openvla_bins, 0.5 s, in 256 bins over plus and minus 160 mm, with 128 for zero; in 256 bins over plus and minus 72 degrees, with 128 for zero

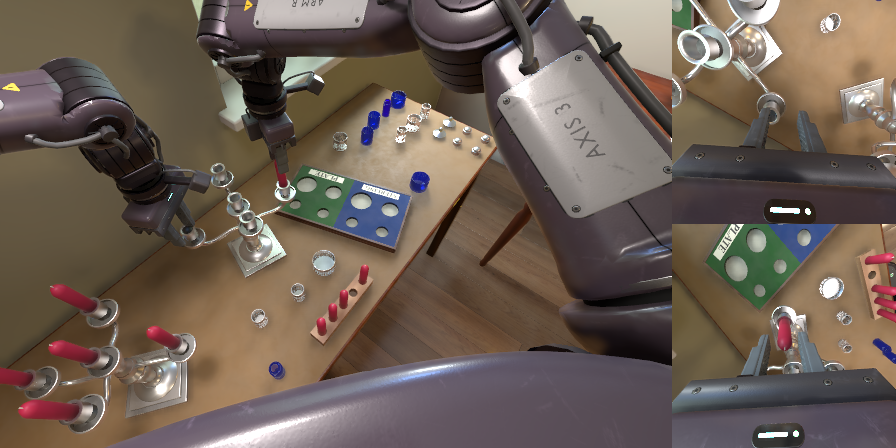R -114 -128 629, 0 55 83, 47 74 -49, 35. L -286 13 587, 0 55 83, -14 83 -54, 34. Base. Camera 1497, 0 -55 -83

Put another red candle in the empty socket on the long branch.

128 118 112 128 128 128 80 194 193 93 128 115 108 79 128 128 128
